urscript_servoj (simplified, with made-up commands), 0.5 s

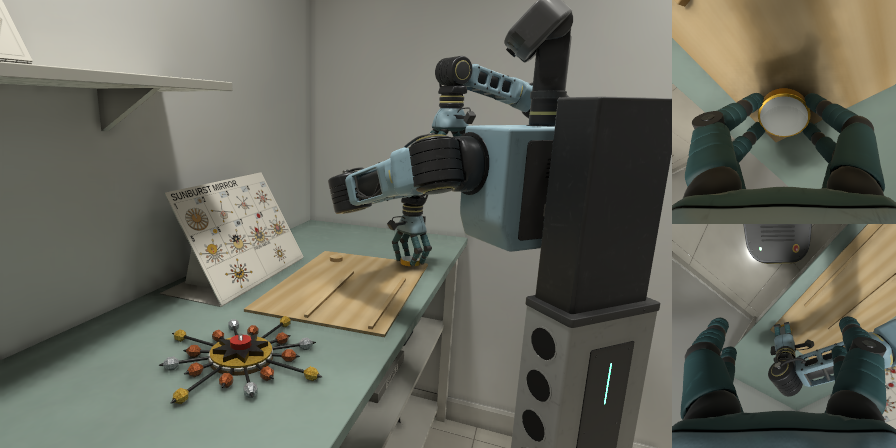R joints 114 10 -77 99 116 -102 5, 323 39 334, 0 0 -100, 0 100 0, 112, tips 19 -66 131, 19 66 131, -19 66 131, -19 -66 131. L joints 69 20 -83 86 -109 89 79, 478 42 33, 0 0 -100, 97 24 0, 41, tips 19 29 131, 19 -28 131, -19 -29 131, -19 30 131. Torso joints 654. Base. Camera -693 732 464, 91 -35 -24, -36 -93 1
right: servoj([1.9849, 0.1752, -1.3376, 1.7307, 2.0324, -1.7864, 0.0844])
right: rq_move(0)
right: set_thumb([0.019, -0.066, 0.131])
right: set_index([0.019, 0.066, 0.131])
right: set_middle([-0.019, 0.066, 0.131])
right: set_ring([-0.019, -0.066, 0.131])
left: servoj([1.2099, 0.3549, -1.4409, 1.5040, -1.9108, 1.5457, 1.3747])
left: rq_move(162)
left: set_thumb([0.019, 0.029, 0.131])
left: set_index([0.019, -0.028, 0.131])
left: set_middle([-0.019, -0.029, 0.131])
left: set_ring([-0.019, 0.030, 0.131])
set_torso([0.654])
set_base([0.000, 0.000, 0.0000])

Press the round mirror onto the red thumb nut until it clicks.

right: servoj([1.9856, 0.1742, -1.3373, 1.7308, 2.0327, -1.7864, 0.0856])
left: servoj([1.2329, 0.6918, -1.3588, 1.9195, -1.8241, 1.6469, 1.4763])
left: rq_move(196)
left: set_thumb([0.019, 0.022, 0.129])
left: set_index([0.019, -0.017, 0.128])
left: set_middle([-0.019, -0.017, 0.128])
left: set_ring([-0.019, 0.017, 0.128])
set_base([0.000, 0.000, -0.0002])
